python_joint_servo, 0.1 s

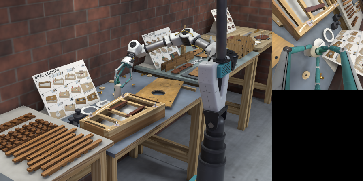R joints 108 29 -128 65 -18 55 160, 705 -1 124, 0 68 -74, 92 29 27, 39, tips 0 -30 199, 15 8 196, -27 15 199. Torso joints 279. Base. Camera -669 1716 971, 54 -76 -37, -81 -58 1
arm.servo_j([1.888, 0.506, -2.236, 1.131, -0.312, 0.963, 2.788])
arm.gripper.move(0.039)
arm.move_thumb(0.000, -0.030, 0.199)
arm.move_index(0.015, 0.008, 0.196)
arm.move_middle(-0.027, 0.015, 0.199)
torso.move(0.279)
base.move(0.000, 0.000, 0.000)

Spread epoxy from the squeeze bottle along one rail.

arm.servo_j([1.880, 0.476, -2.257, 1.094, -0.313, 0.991, 2.807])
arm.gripper.move(0.025)
arm.move_thumb(0.000, -0.022, 0.197)
arm.move_index(0.014, 0.007, 0.195)
arm.move_middle(-0.016, 0.006, 0.196)
